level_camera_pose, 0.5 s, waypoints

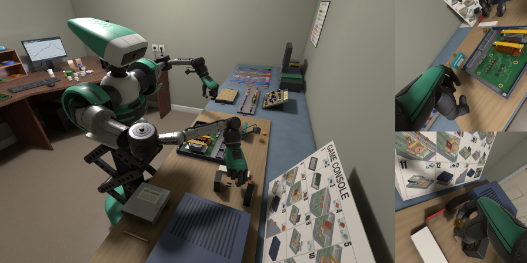R 153 586 537, 0 100 0, 14 0 -99, 17, tips 15 31 124, 24 63 125, 6 63 125, -10 40 60, -21 40 54. L 65 482 1063, 1 100 0, -71 1 71, 13, tips 17 -27 106, 17 -67 108, 6 -43 74, -10 -41 66, -21 -39 60. Base. Camera 644, -1 55 83, 100 1 0
R538647384500600500514500401017t500500500i500500500m500500500r500500500l500500500 L516620516501600500429501571013t500500500i500500500m500500500r500500500l500500500 B500500500

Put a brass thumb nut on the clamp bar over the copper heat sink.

R534635391499600500568500426002t501512497i499494498m500494498r499502497l500502496
